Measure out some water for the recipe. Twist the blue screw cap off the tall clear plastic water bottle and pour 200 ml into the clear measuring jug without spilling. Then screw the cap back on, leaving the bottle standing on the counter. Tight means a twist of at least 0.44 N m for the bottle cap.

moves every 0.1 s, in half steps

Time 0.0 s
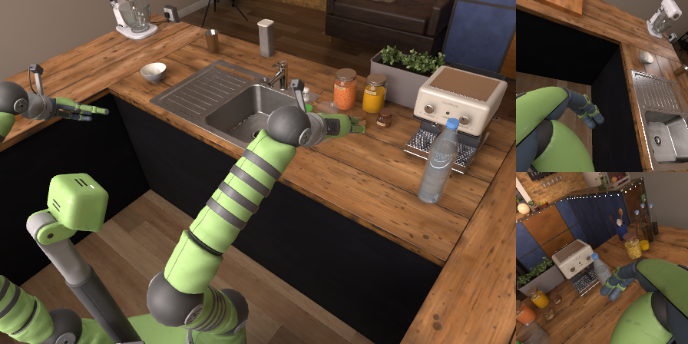C543 R530643439490564576599512503118t515472641i523610644m506610644e452662343 L377648479570557543570457443118t515527641i523390644m506390644e312659373

hold
R500496500 L500496500
R500486500e500486500 L500484500e500486500
R500470500e500470500 L500468500e500470500
R500452500e500454500 L500452500e500454500
R500438498e503446504 L500440498e503446504
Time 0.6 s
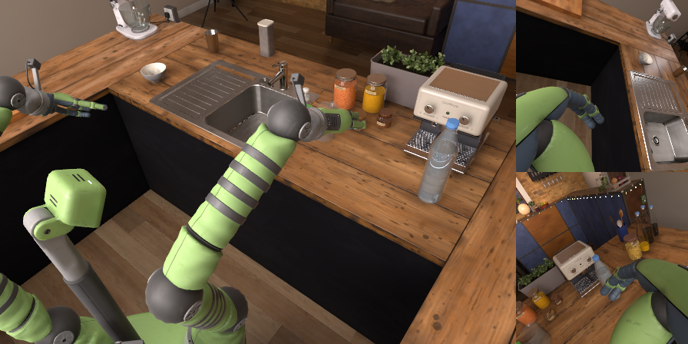C543 R530639439490564576599512503118t515472641i523610644m506610644e452658343 L377645479570557543570457443118t515527641i523390644m506390644e312655373

R500436498e503444505 L500436498e503446504
R500440500e503446504 L500440500e503446504
R500446500e500448500 L500446500e500448500
R500448500e500448498 L500450500e500448500
R500448500e500448498 L500450500e500448498
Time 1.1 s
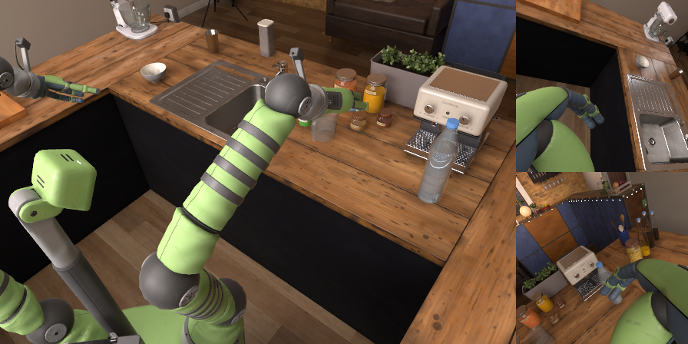C543 R530627439490564576599512503118t515472641i523610644m506610644e452646344 L377632479570557543570457443118t515527641i523390644m506390644e312643374

R500446498e500448500 L500448500e500448500
R500446500e500448500 L500446500e500448500
R500446500e500448500 L500446500e500448500
R500450500e500448498 L500448500e500448498
R500454498e497450496 L500454500e497448496
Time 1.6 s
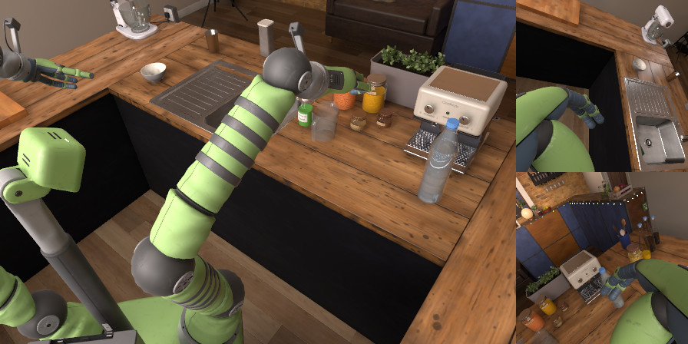C543 R530614439490564576599512503118t515472641i523610644m506610644e452635344 L377620479570557543570457443118t515527641i523390644m506390644e313632374

R500466498e494454493 L500464498e494454493
R500480498 L500480498
R500492500
hold
hold
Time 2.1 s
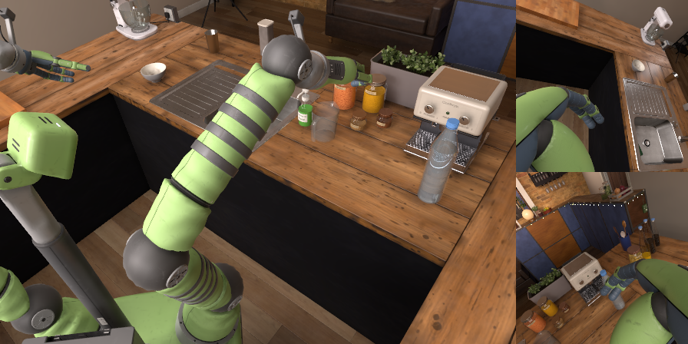C543 R530610438490564576599512503118t515472641i523610644m506610644e452629343 L377616479570557543570457443118t515527641i523390644m506390644e312626373

hold
hold
R523526503504502499500 L506508507508510509500t500499500
R551554508510502498500 L513518516516522519500t500498501i500502500m500502500
R578586515516504497500 L521530522526534529500t500492503i500507501m500505500
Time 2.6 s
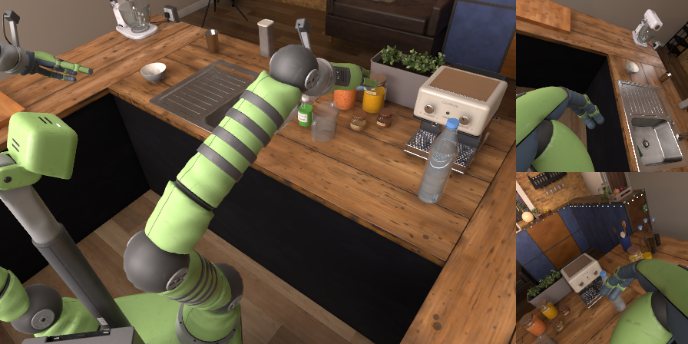C543 R535615440491562578599511503118t515472641i523610644m506610644e452630342 L378618481569559541568465436118t515526641i523391644m506391644e312626372

R593600518518504496500 L528532525531542534500t500498501i500502500m500503500
R600610519520506496500 L528536527534544538500i500501500m500502500
R604612518520506496500 L528538529534546538500t500501500i500501500m500502500
R604614518520506496500 L528540529534546538500t500496501i500503500
R604614520520506496500 L528540529534546538500t500498501i500501500m500502500
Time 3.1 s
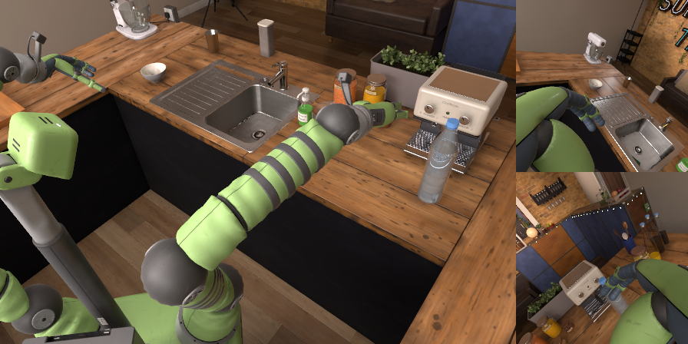C543 R556638444495550586600508501118t515472641i523610644m506610644e459631337 L384626486564569535547500412111t515522643i523396644m506395644e310627371

R604614520522508496500 L530538527534546538500t500495502i500502500m500502500
R604614520521508494500 L528538527534546538500t500499500i500503500m500503500
R604614520519508494500 L528538527534546538500t500500499
R602612520519506494500 L530540527534546538500t500503499i500501500m500502500
R598608519518506496500 L528538527534542536500t500501500
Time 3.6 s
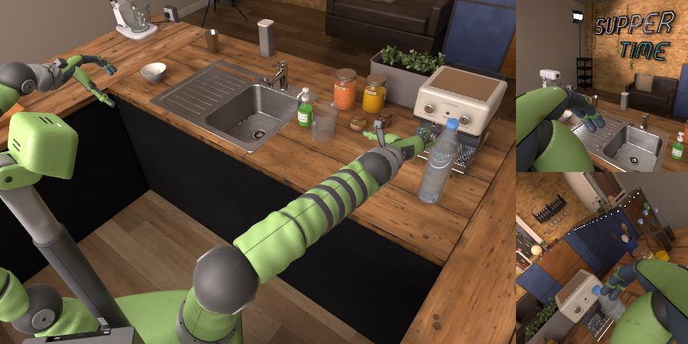C543 R579662449500536593600505498118t515472641i523610644m506610644e479635334 L390636492554578533511532406108t515521643i523398644m506398644e310627372

R591602518518506496500 L527536523531540534500t500492502i500505500m500503500
R587596515518506496500 L523534522529538533500t500498500i500502500
R585594516518506496500 L522532520529540533500t500498499i500502500
R585596517516506497500e621574492 L523534522529540533500t500493501i500506500m500504500
R586596521516506497500e618578501 L525534522529540533500t500500499i500502500m500502500
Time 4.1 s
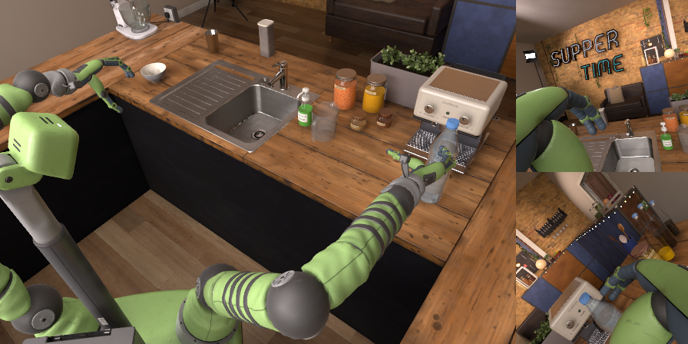C543 R598682453504524597600503495118t515472641i523610644m506610644e507649330 L395643497544582536474550417095t515513644i523405644m506403644e312626376

R586598523516506497500e616586507 L523536522529540533500t500496501i500503500m500503500
R585598528516506497500e616598509 L523536522529540533500t500502500i500499500m500501500
R584600532516506497500e613608516 L523536522531540532500t500500502
R582602541515506495500 L523536522531542534500t500499499i500501500m500502500
R582606551515506495500 L525538523534544536500t500495502i500502500
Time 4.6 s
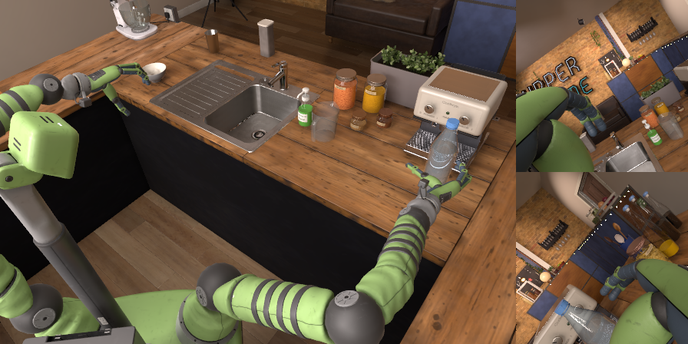C543 R617703460508512599600501492118t515472641i523610644m506610644e532671332 L400651502535583543440555442093t515513645i523405644m506405644e317625382

R579608559514506497500 L525540523534546538500t500486502i500509500m500505500
R577606566514504497500 L525540523534544536500t500501500i500502500m500502500
R566596566512504498500 L523538522531542534500t500498500i500502500m500502500
R558586564510504498500 L518532519527538531500t500493500i500505500m500504500
R546572556508504498500 L517528515524532528500t500500497i500500499m500501500
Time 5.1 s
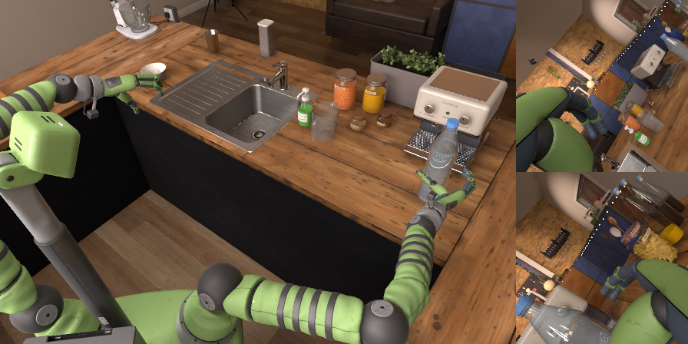C543 R632722473511503599599500489118t515472641i523610644m506610644e550700342 L405659507529581551415546474082t515507647i523411644m506409644e321625391

R538560547506504499500 L513524512521528522500t500500499i500502500m500502500
R525542534506502499500 L510518508515520515500t500504497i500497500m500499500
R514522518 Li500498500
L500502500503504504500
hold
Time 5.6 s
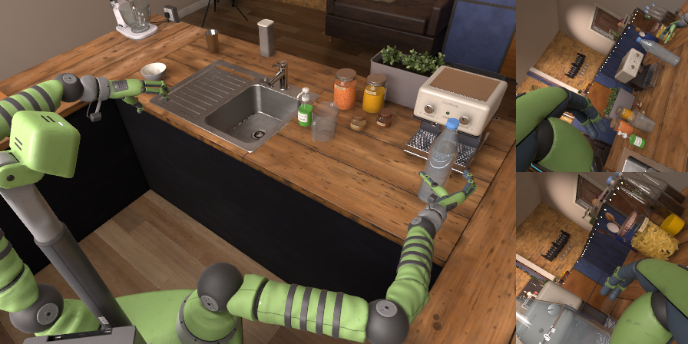C543 R637731480512500599599500488118t515472641i523610644m506610644e555714350 L407662510527579555408538490084t515509643i523409644m506410644e323626395

hold
hold
R498496498 L498500498
hold
R495492497
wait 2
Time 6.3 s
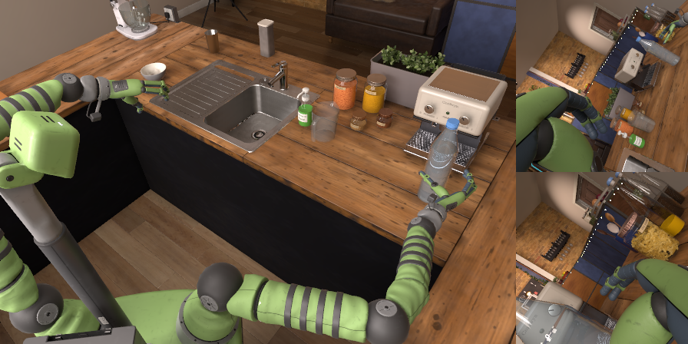C543 R637731479512500599599500488118t515472641i523610644m506610644e555713349 L407662510527579555408538490084t515509643i523409644m506410644e323626396

hold
hold
R509510513
R520522529
R523536554e521536563
R518538570e521532575
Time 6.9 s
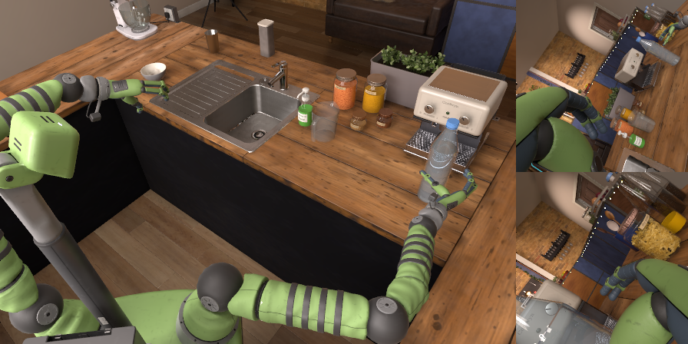C543 R639733482512500599599500488118t515472641i523610644m506610644e557717354 L407662509527579555408538490084t515509643i523409644m506410644e323626396

R510534578e517524576
R505524576e515526576
R502516569
R500510561
R498506551
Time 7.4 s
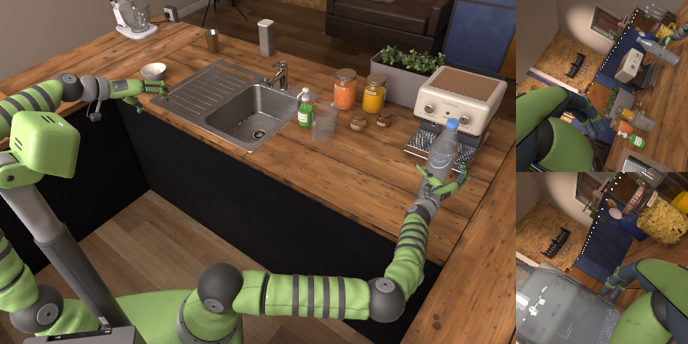C543 R642740499512500599599500488118t515472641i523610644m506610644e560722369 L407662510527579555408538490084t515509643i523409644m506410644e323626395

R498502539
R497498523
R498498509
hold
Rt500503501i500497500m500497500
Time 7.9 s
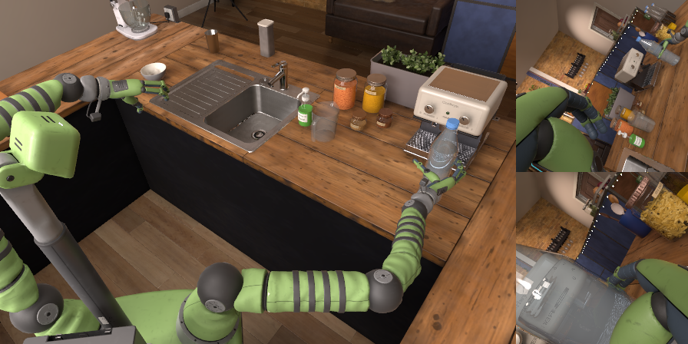C543 R642741505512500599599500488118t515472641i523610644m506610644e560723374 L407662510527579555408538490084t515509643i523409644m506410644e323626395

Rt500504502i500495500m500495500
Ri500495500m500495500
R498496498t500507501i500495500m500495500
Rt500505501i500495500m500495500
Rt500505500i500495500m500495500
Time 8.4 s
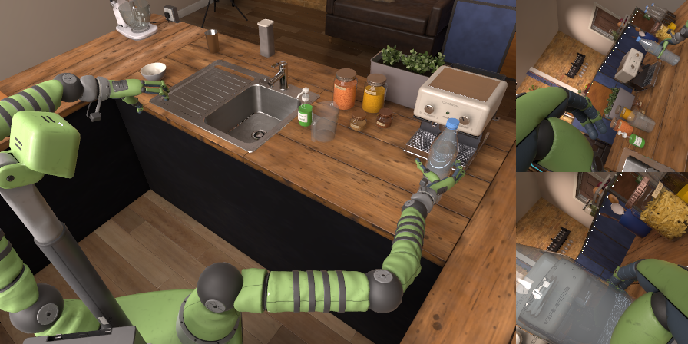C543 R641741505512500599599500488106t515481643i523602644m506602644e560723374 L407662510527579555408538490084t515509643i523409644m506410644e323626395

Rt500504500i500495500m500495500
Rt500504501i500495500m500495500
Rt499503502i500495500m500495500
Rt500503500i500495500m500495500
Rt500501501i500495500m500495500
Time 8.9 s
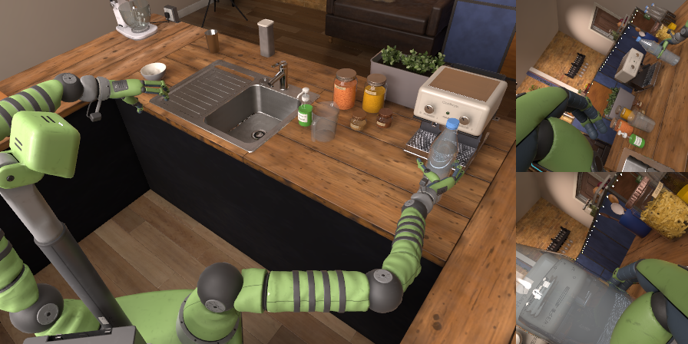C543 R641741505512500599599500488092t515487644i523594644m506594644e560723374 L407662510527579555408538490084t515509643i523409644m506410644e323626396

Ri500495500m500495500
Rt500504499i500495500m500495500
Ri500495500m500495500
Ri500495500m500495500
Rt500507504i500496500m500498500
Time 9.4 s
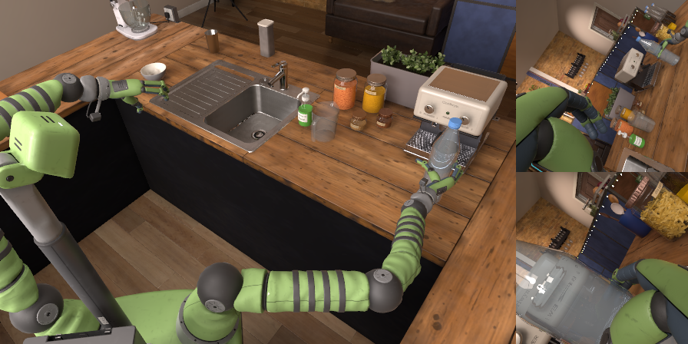C543 R641741505512500599599500488092t515483641i523591644m506591644e560723374 L407662510527579555408538490084t515509643i523409644m506410644e323626395

Rt500515507i500490500m500495499
Rt500521507i499486499m500493499
Rt500519504i499486498m500492498
Ri499486498m500492498
Rt500514501m500492499
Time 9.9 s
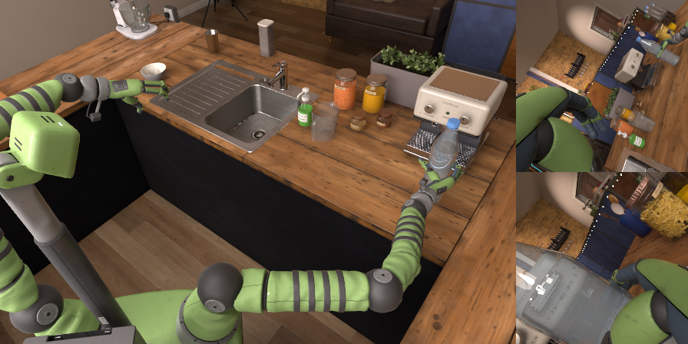C543 R641741505512500599599500488080t515492647i523586644m506587643e560723374 L407662510527579555408538490084t515509643i523409644m506410644e323626396

Rm500493499
hold
hold
Rt502530505i499480497m500489498
Rt502543505i498472495m500485497
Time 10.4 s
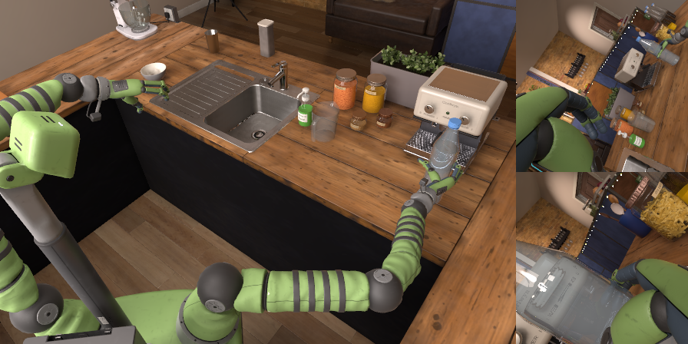C543 R641741505512500599599500488080t515492645i523587644m506588644e560723374 L407662510527579555408538490084t515509643i523409644m506410644e323626396

Rt502543504i498471494
Ri498470494m500484497
Ri498469494m500483497
R499494496
R495480497
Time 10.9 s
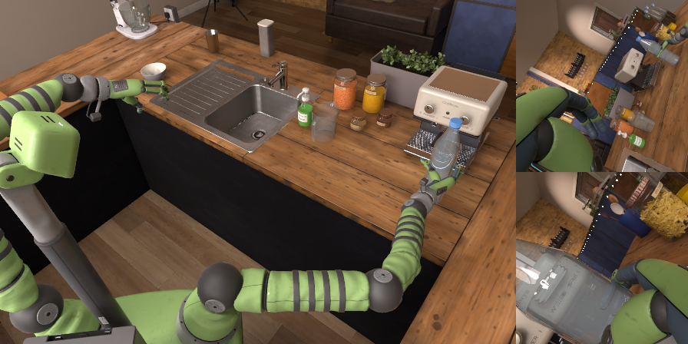C543 R641741505512500599599500488076t515497647i523588644m506588644e560723374 L407662510527579555408538490084t515509643i523409644m506410644e323626396

R489464498500498500500
R465452501500494498500
R439446502502488498500t505535503m500482496
R407456503500482498500
R388472502500478498500t508534503e493474455
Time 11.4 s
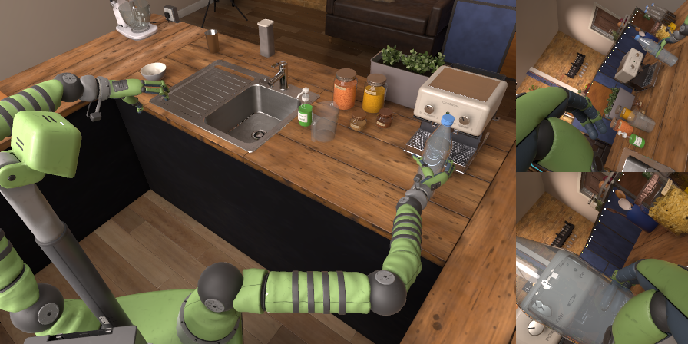C543 R631734505505500600600501495074t511499647i523588644m506589644e560717370 L407662510527579555408538490084t515509643i523409644m506410644e323626395

R377482507498474498500e493484456 L497498496
R371490508498474498500e494494460
R369490506500474498500e492496463 Le501498504
R367490507500474498500e493496467
R367492507500472498500e494500473
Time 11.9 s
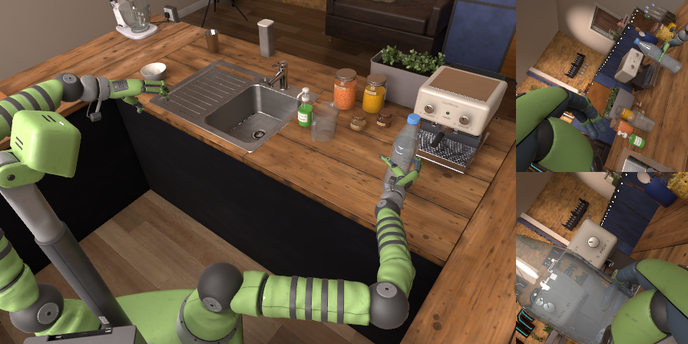C543 R605733507489500599599500511073t513500648i523588644m506588644e558715361 L407662510527579555408538490084t515509643i523409644m506410644e323626395

R369490506498472498500e495498475 Le500502502
R369490506500472498500e494498481
R369492506500472500500e495500485 Le502508502
R367492509500472500500
R367490509498472498500
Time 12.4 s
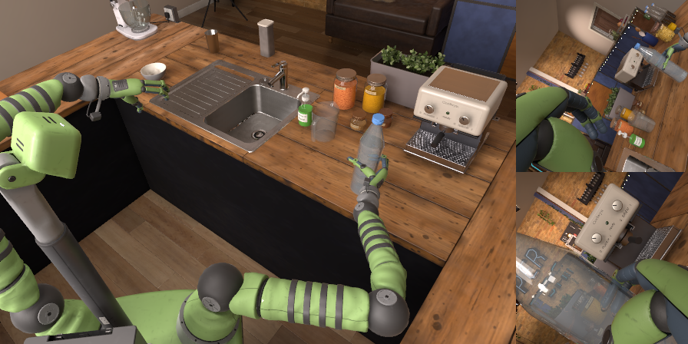C543 R577733509469499595595501531073t514500648i523588644m506588644e557715356 L407662510527579555408538490084t515509643i523409644m506410644e323626396

R369494506500474498500
R369492506500474498500
R367492507500474498500t506532502
R367490509500472498500
R367492509500472498500e504494522
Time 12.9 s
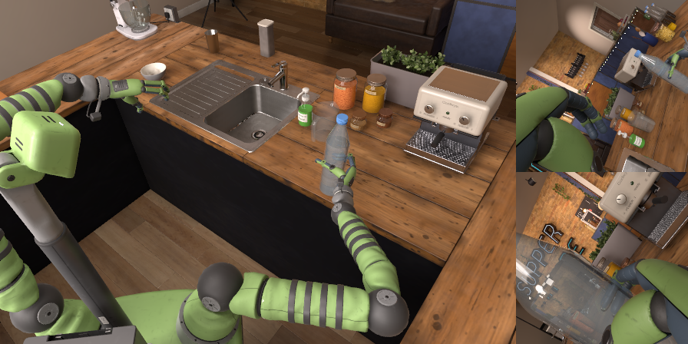C543 R548733510452499588588501548071t515502648i523588644m506588644e557716357 L407662510527579555408538490084t515509643i523409644m506410644e323626396

R369492508500474498500
R367492509500474498500
R367492509500474498500
R367492509500474498500
R367492509500474498500
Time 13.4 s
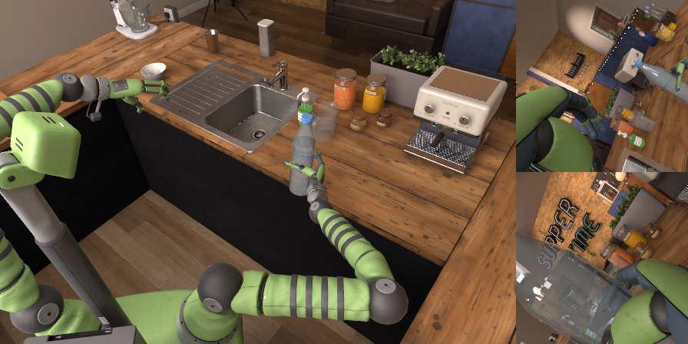C543 R516733512435499576576501565071t515502649i523588644m506588644e559715364 L407662510527579555408538490084t515509643i523409644m506410644e323626396

R367492509500474498500
R367492509500472498500
R367492509500472498500e506490568
R367492510499474496500e502484581
R365492509499474496500e501484584
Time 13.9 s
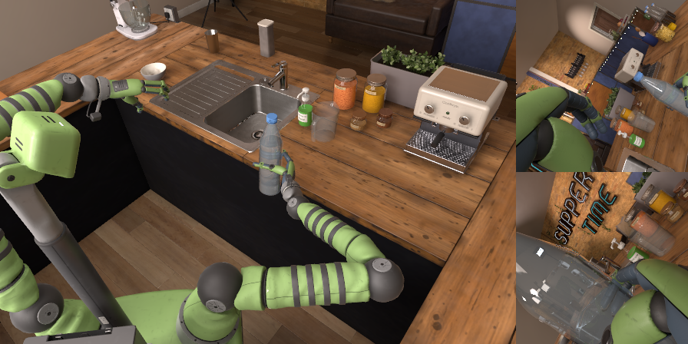C543 R487732514421499562562501579071t515502649i523588644m506588644e560715377 L407662510527579555408538490084t515509643i523409644m506410644e323626396

R365492511499474496500e498484590
R367492509500474498500e493486595
R367492509500474498500t505529501m500483496e488488600 L498498498i500501500
R367492509500474498500e484488603 L501502504495506505500
R365494511500474498500e479492608 L505506513490512512500t500499500i500502500m500501500
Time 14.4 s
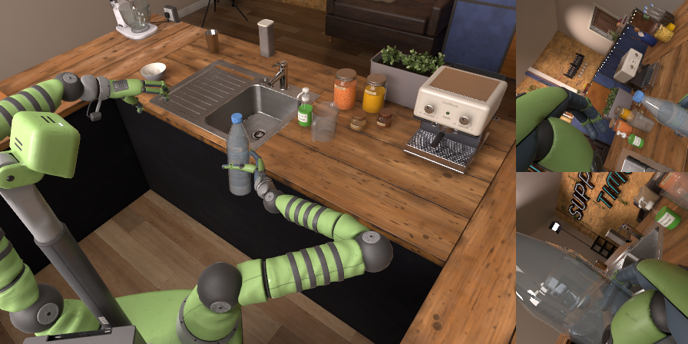C543 R458732516411499545545501589074t515499648i523588644m506588644e559715397 L407663510527580554408537491084t515509643i523410644m506410644e323626396

R365490511500474498500t505530502m500483497e472490612 L509508523485518517500t500495501i500503500m500502500
R367492510502474498500e467494611 L512512528484522522500t500498500i500502500
R371492510502476498500e461492610 L513514532482524522500t500495502i500504500m500503500
R377492509502476498500e458492604 L515514532480526522500t500499500i500501500
R387492507500478498500 L513514532480524522500t500501500
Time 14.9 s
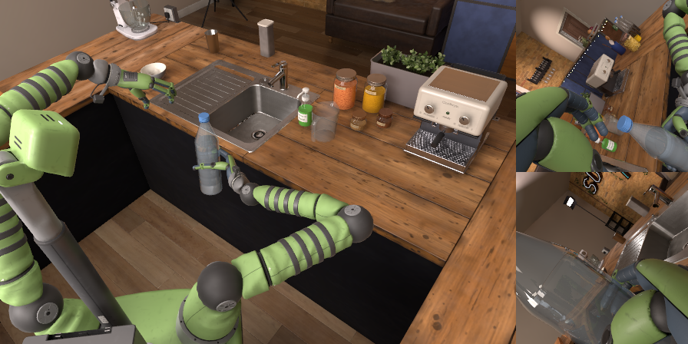C543 R431732517404499528528501596074t515498647i522588644m505588645e552715421 L410666516521590539402522503075t515504644i523414644m506413644e333629411

R397492507500480498500 L510516529482522522500t500501499i500501500
R411494504500484498500t504530502 L509512525484520520500i500501500m500501500
R423492503502486498500 L510510520485518517500m501500500
R431492504501488496500 L508508519487516515500m500501500
R440492504501488496500 L507508515490512512500
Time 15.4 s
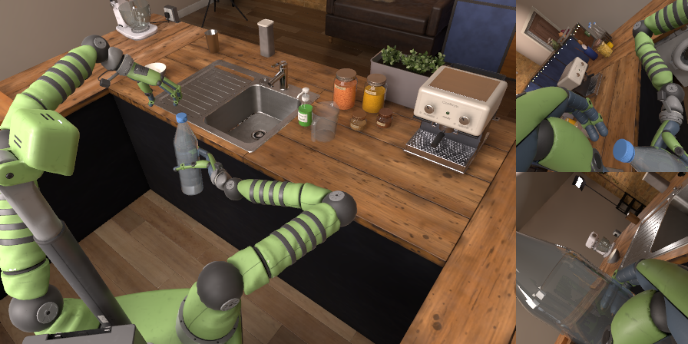C543 R413732518401499517517501599076t514497647i522588644m505588645e544716436 L412669521513596525402509515075t515504644i523414644m506414644e344637428

R458494502 L504504507493508507500
R477494498
Rt505530503i498468494
hold
hold
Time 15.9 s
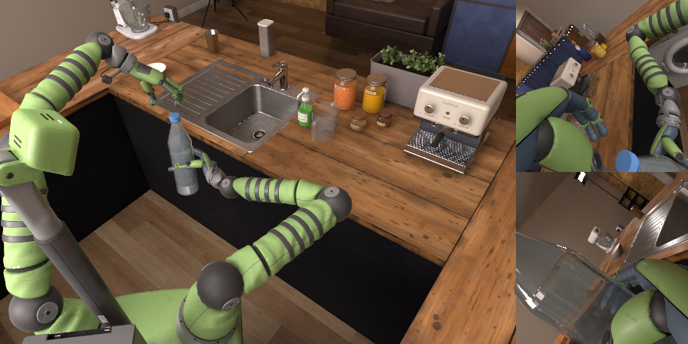C543 R409732518401500514514501599076t514496646i522588644m505588645e541716440 L413670522511597523402507518074t515504644i523414644m506414644e348641432

hold
hold
L495498497
L495496495
hold
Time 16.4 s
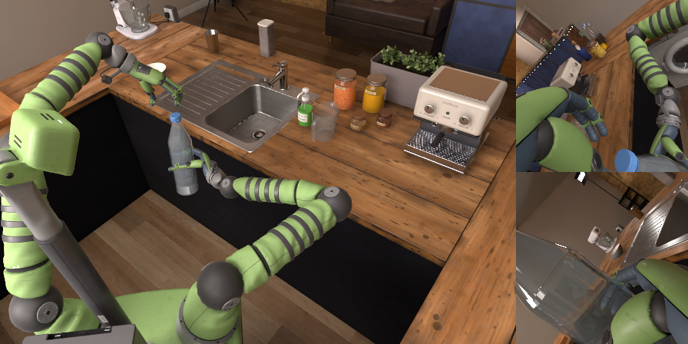C543 R409732519401500514514501599076t514496646i522588644m505588645e541716440 L413670522511597523402507518074t515504644i523414644m506414644e348641432

hold
R497494496504500497500
hold
hold
L504512499493500504500t500499500i500501500m500501500
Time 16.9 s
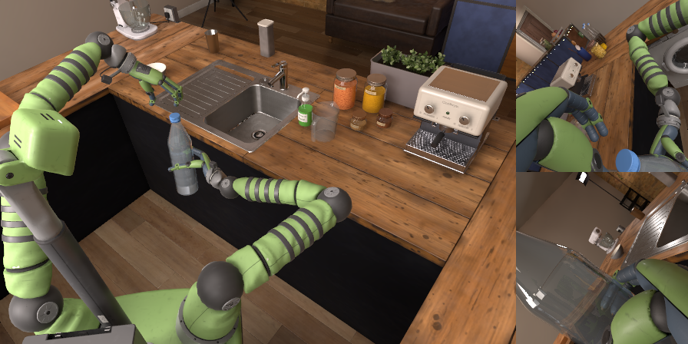C543 R409732518401500514514500599076t514496646i522588644m505588645e541716440 L412670522511597523402507518074t515504644i523414644m506414644e348640432

L513528504483500507500t500498500i500502500m500503500
Rt503530503 L522544510474500513500t500494502i500504500
L525552513470500514500t500498500i500502500
L518550511474500513500t500495501i500503499m500502499e561586571
L509546504480500510500t500488502i500508499m500505499e543570552
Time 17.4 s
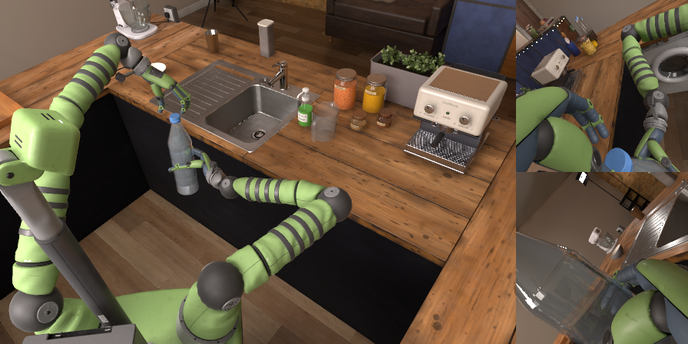C543 R409732519401500514514500599076t513497646i522588644m505588645e541716440 L417679524502600505401502517064t515498645i523419643m506418643e358652444

R497492496 L502536500487500507500t500498500i500501500m500501500e525546532
L497526496491500504500t500504499i500499501m500501501e512528520
L497516496e507516513
Le504512507
L497502496
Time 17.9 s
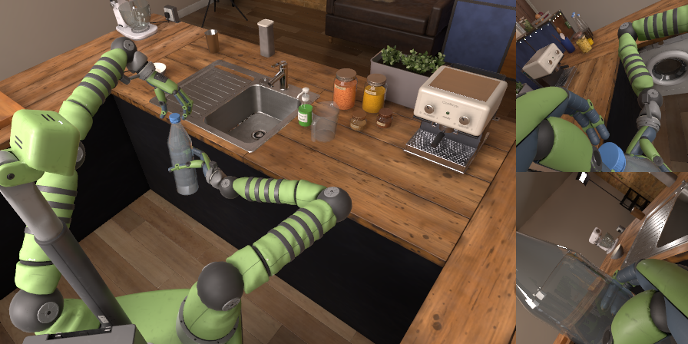C543 R409732518401500514514500599076t513497646i522588644m505588645e541716440 L417684524500600500401500517064t515499645i523420644m506420644e361658448

hold
hold
R502494500501500496500
R509494502502500491500
R513494505502500489500
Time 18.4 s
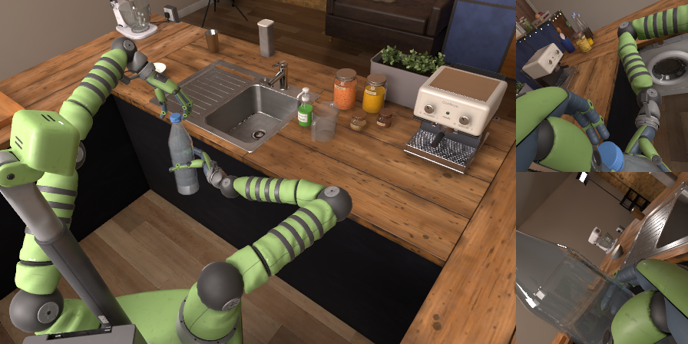C543 R410732519401502514514499599076t513497646i522588644m505588645e541715440 L417684524500600500401500517064t515499645i523420644m506420644e361658448

R518494507504500487500
R518494507504500487500
R515494505504500489500
R509494502502500491500
Rt506530503
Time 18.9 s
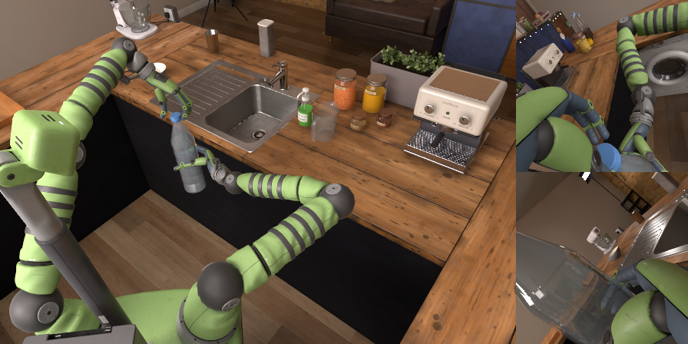C543 R413732521401508514514497599076t513497646i522588644m505588645e542710438 L417684524500600500401500517064t515499645i523420644m506420644e361658448

hold
hold
hold
hold
hold
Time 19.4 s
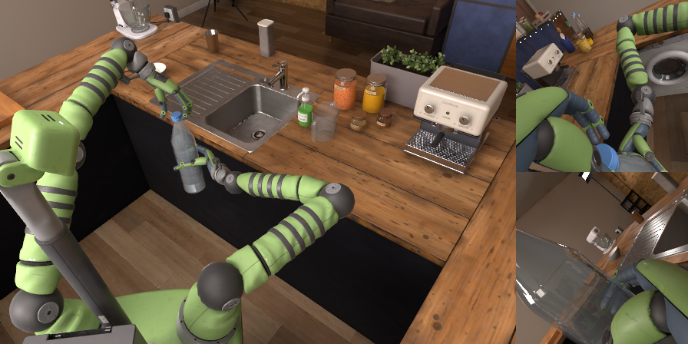C543 R413732521401508514514497599076t514496646i522588644m505588645e542709438 L417684524500600500401500517064t515499645i523420644m506420644e361658448

hold
L496498501t500497501i500502500m500501500
L497498507t500488502i499508499m500505499
Lt500495501i500505500m500505500
Lt500497500i500505500m500505500
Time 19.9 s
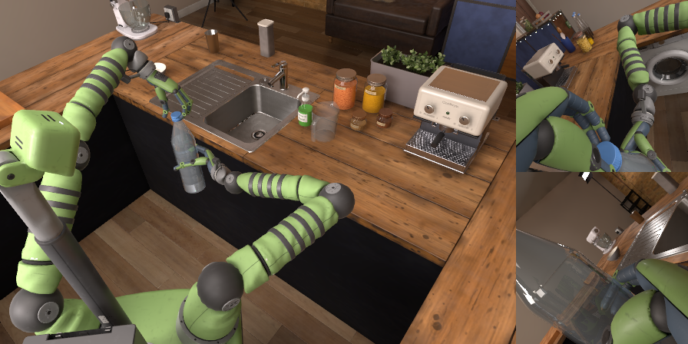C543 R413732521401508514514497599076t515496646i522588644m505588645e542709438 L417684525500600500401500517052t515491647i523425644m506424644e362661450

Lt500497499i501504500m500505500
Rt503530503i499469495 Lt500497500i500505500m500505500
Lt500495500i500505500m500505500
Lt499495500i500505500m500505500
Li500499500m500505500
